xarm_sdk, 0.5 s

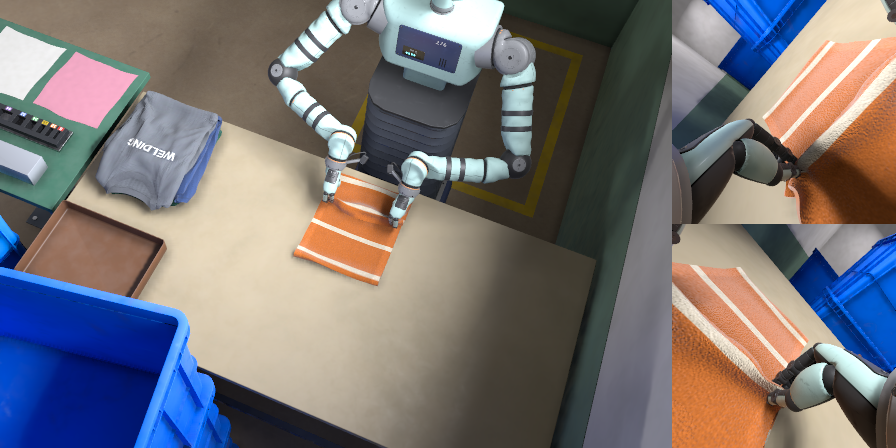R 472 -132 836, 5 0 -100, 100 1 5, 3, tips 12 27 106, 18 43 106, 3 43 108. L 470 77 836, 4 0 -100, -100 0 -4, 0, tips 13 -30 105, 18 -42 106, 3 -41 106. Base. Camera 1490 206 2671, -45 -14 -88, -38 93 5
right.set_servo_cartesian([471.5, -132.2, 835.6, 177.4, 0.1, 90.4])
right.set_gripper_position(29)
right.move_thumb(12.1, 27.3, 105.8)
right.move_index(18.5, 42.6, 105.6)
right.move_middle(3.2, 42.7, 107.7)
left.set_servo_cartesian([470.4, 77.0, 836.5, -177.6, 0.1, -89.9])
left.set_gripper_position(0)
left.move_thumb(13.4, -30.4, 105.4)
left.move_index(18.2, -42.3, 105.5)
left.move_middle(2.8, -41.2, 106.4)
base.move(0.0, 0.0, 0.0)

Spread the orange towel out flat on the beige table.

right.set_servo_cartesian([480.9, -133.8, 854.5, 162.5, -0.2, 90.3])
right.set_gripper_position(0)
right.move_thumb(17.1, 63.2, 88.8)
right.move_index(15.3, 22.3, 95.4)
right.move_middle(4.4, 28.4, 99.4)
left.set_servo_cartesian([479.9, 78.5, 855.7, -162.4, 0.2, -90.0])
left.move_thumb(17.0, -63.2, 88.6)
left.move_index(15.1, -22.0, 94.7)
left.move_middle(4.7, -28.3, 98.8)
